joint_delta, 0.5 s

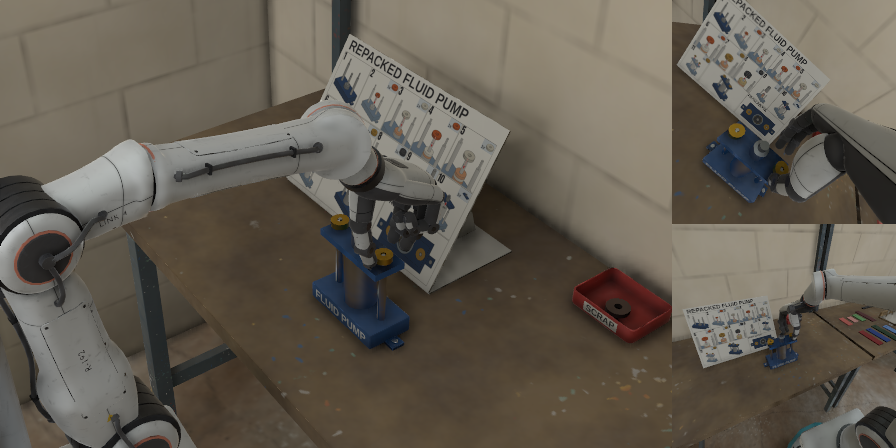R joints -7 -17 118 -6 49 -23, 526 97 164, 0 0 -100, 97 24 0, 46, tips 20 31 177, 34 98 178, 9 98 178, -14 57 93, -31 55 84. Torso joints 369. Base. Camera -153 -884 1104, 41 68 -60, 86 -52 0

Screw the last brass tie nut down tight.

R506559450510489492493t501508500i500500500m500500500l500500501 B500500500
